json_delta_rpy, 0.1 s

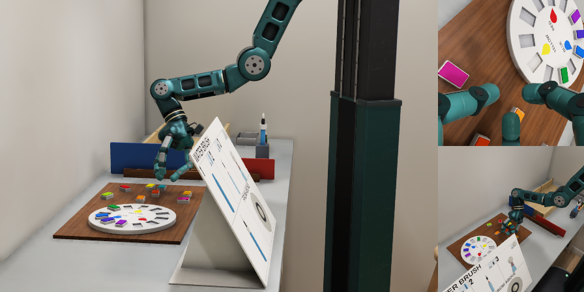R 476 36 88, 39 52 -76, 92 -21 32, 26, tips 0 -22 152, 18 11 152, -18 10 152. Camera 887 1880 567, -28 -94 -21, -96 29 1

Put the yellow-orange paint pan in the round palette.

{"arm": {"position": {"x": -16.1, "y": -7.8, "z": -7.3}, "rotation": {"roll": 0.1, "pitch": 0.4, "yaw": 2.7}, "grip": 0.19}}
